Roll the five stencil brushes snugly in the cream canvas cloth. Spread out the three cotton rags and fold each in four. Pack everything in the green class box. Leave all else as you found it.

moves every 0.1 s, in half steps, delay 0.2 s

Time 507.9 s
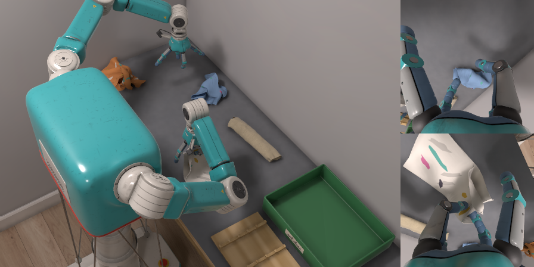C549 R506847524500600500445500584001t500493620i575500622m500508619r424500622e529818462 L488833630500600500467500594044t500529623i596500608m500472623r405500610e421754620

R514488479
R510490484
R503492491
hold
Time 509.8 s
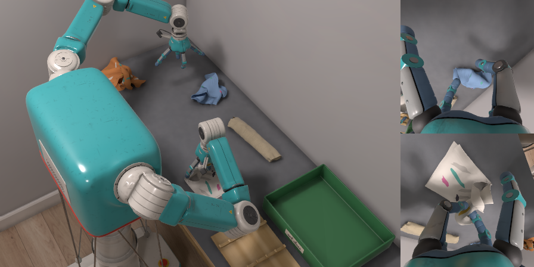C549 R515849509495600508445490583001t500493620i575500622m500508619r424500622e537819441 L488833630500600500467500594044t500529623i596500608m500472623r405500610e421754620

R510518482507500505500
R510518482505500504500
R510518482505500504500
R510514484506500502500
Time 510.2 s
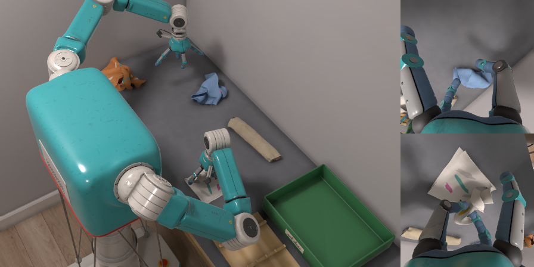C549 R518854505491599513446484583001t500493620i575500622m500508619r424500622e536821432 L488833630500600500467500594044t500529623i596500608m500472623r405500610e421754620

R506510487506500502500
R503506492
hold
hold
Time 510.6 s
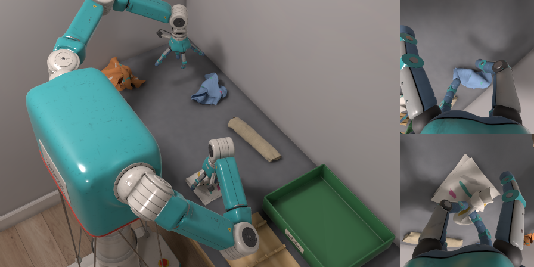C549 R520857502489598517446480582001t500493620i575500622m500508619r424500622e535823425 L488833630500600500467500594044t500529623i596500608m500472623r405500610e421754620

hold
R501504496495500496500
R503510492491500495500
R503514491490500492500
R505514491488500492500
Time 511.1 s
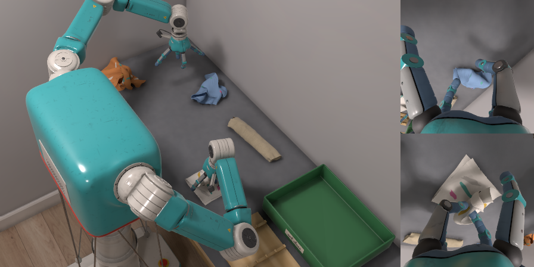C549 R520858502490598515446482582001t500493620i575500622m500508619r424500622e535823425 L488833630500600500467500594044t500529623i596500608m500472623r405500610e421754620

R505514493488502492500
R503514492488502492500
R503514491488500492500
R503512492489498494500
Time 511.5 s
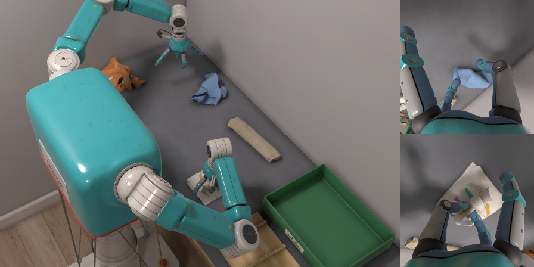C549 R521861500496600507446492583001t500493620i575500622m500508619r424500622e535822427 L488833630500600500467500594044t500529623i596500608m500472623r405500610e421754620

R501506496
hold
hold
R497498501m500486491
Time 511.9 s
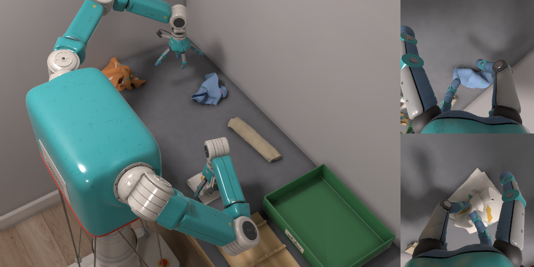C549 R522864498500600500445500583001t500493620i575500622m500508619r424500622e535822429 L488833630500600500467500594044t500529623i596500608m500472623r405500610e421754620

R497498503t500503497i505500498m500494496r495500497
R494496504t500487501i514500492m500511502r488500494
R494496504t500477503i516500491m500523504r485500490
R494498504t500477503i514500491m500524505r486500490
R496498505t500486502i510500492r491500492
